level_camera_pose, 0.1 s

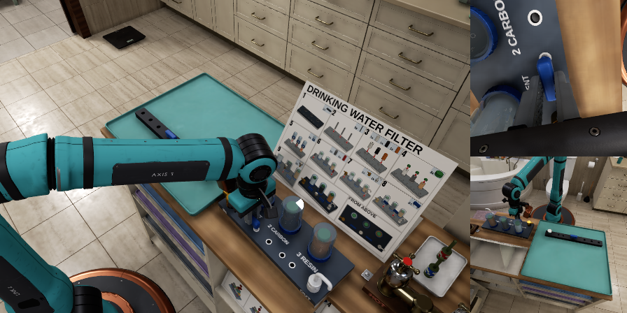R 21 768 488, 0 100 0, -77 0 -64, 15. Camera 844, -2 74 67, 100 3 0
R505692372500600500423500436015

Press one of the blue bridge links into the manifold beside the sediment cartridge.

R505694372500600500423500436000
